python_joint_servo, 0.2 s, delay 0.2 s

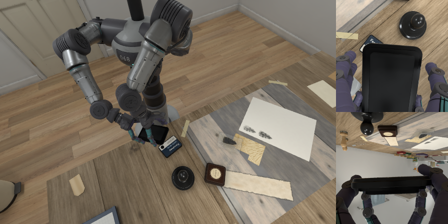R joints 117 -14 32 75 73 -35 136, 368 163 167, 4 89 -45, -99 -1 -10, 62, tips 0 -39 96, 8 33 97, -8 37 97. L joints 142 9 19 98 128 62 42, 367 213 192, 6 42 -90, 100 -1 6, 76, tips 0 43 98, 8 -43 98, -8 -44 98. Torso joints 276. Camera 573 353 685, -50 -23 -84, -32 95 -7
right.servo_j([2.035, -0.238, 0.554, 1.314, 1.273, -0.613, 2.379])
right.gripper.move(0.062)
right.move_thumb(0.000, -0.039, 0.096)
right.move_index(0.008, 0.033, 0.097)
right.move_middle(-0.008, 0.037, 0.097)
left.servo_j([2.486, 0.161, 0.339, 1.702, 2.239, 1.086, 0.734])
left.gripper.move(0.076)
left.move_thumb(0.000, 0.043, 0.098)
left.move_index(0.008, -0.043, 0.098)
left.move_middle(-0.008, -0.044, 0.098)
torso.move(0.276)

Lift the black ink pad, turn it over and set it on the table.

right.servo_j([2.037, -0.235, 0.557, 1.319, 1.277, -0.607, 2.374])
right.gripper.move(0.048)
right.move_thumb(0.000, -0.017, 0.095)
right.move_index(0.008, 0.019, 0.096)
right.move_middle(-0.008, 0.018, 0.096)
left.servo_j([2.461, 0.171, 0.324, 1.708, 2.221, 1.056, 0.740])
left.gripper.move(0.082)
left.move_thumb(0.000, 0.048, 0.095)
left.move_index(0.008, -0.046, 0.097)
left.move_middle(-0.008, -0.046, 0.097)
